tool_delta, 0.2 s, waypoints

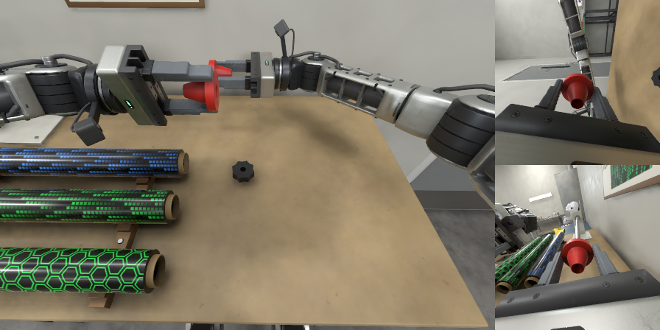R -66 238 449, -100 0 1, 1 0 100, 55. L -58 173 277, 100 1 0, -1 96 27, 55. Base. Head 0 51. Camera 388, 0 78 63, 100 0 0

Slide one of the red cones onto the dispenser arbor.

R500500515500500500490 L500500500500500500490 E500500
